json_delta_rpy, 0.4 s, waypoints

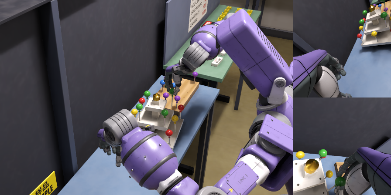R 480 -68 214, 0 1 -100, 82 -58 -1, 19, tips 15 30 124, 24 63 125, 6 63 125, -10 43 56. L 489 360 216, 0 0 -100, -77 64 0, 42, tips 15 -18 124, 24 -75 126, 6 -75 126, -10 -41 66. Camera 50 1063 980, 36 -75 -55, -90 -44 2

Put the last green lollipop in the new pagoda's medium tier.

{"right": {"position": {"x": -1.1, "y": 6.5, "z": -11.5}, "rotation": {"roll": 0.0, "pitch": 0.0, "yaw": 0.1}, "grip": 0.04, "thumb": {"thumb_x": 0.3, "thumb_y": 8.1, "thumb_z": -2.2}, "index": {"index_x": -0.3, "index_y": -3.6, "index_z": -1.0}, "middle": {"middle_x": -0.1, "middle_y": -3.9, "middle_z": -1.3}, "ring": {"ring_x": 0.0, "ring_y": -0.6, "ring_z": -0.1}}, "left": {"position": {"x": 0.0, "y": -0.2, "z": 0.0}, "grip": 0.44, "thumb": {"thumb_x": -0.1, "thumb_y": 0.4, "thumb_z": 0.0}, "index": {"index_x": 0.1, "index_y": -0.4, "index_z": 0.0}, "middle": {"middle_x": 0.0, "middle_y": -0.1, "middle_z": 0.0}, "ring": {"ring_x": -0.1, "ring_y": -0.4, "ring_z": -0.2}}}
